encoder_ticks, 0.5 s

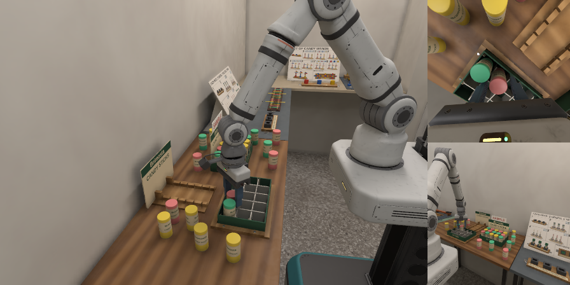R joints -22 36 115 0 29 -17, 504 177 62, 0 0 -100, 62 -78 0, 50. Torso joints 539. Base. Camera 441 801 569, 16 -88 -45, -99 -16 -4
1801,2457,3357,2052,2380,1854,50,539,0,0,2048

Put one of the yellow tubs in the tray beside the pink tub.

1799,2408,3345,2051,2441,1856,50,539,0,0,2048
